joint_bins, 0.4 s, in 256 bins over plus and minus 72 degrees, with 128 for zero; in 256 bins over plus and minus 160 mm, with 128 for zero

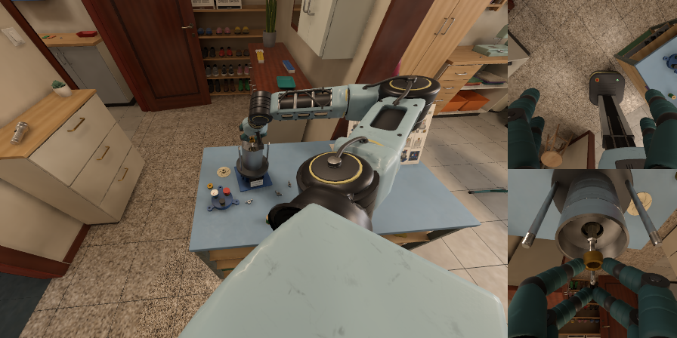R joints 70 107 -82 126 55 -64 -18, 404 -518 261, 41 -37 -83, 67 74 0, 16, tips 18 -15 130, 19 18 131, -19 7 127, -19 -6 128. L joints 153 30 -127 82 -40 101 -51, 440 181 560, 0 0 -100, 0 -100 0, 112, tips 19 66 131, 19 -66 131, -19 -66 131, -19 66 131. Torso joints 800. Base. Head -57 50. Camera 95 -66 696, 35 -54 -77, -83 -55 0

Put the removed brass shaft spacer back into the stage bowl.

126 127 125 127 124 132 131 3 128 128 128 128 128 128 128 128 128 128 128 128 128 128 128 128 128 128 128 255 128 128 128 128 128 128 128 128 128 128 128 128 128 128 128 128 128 128
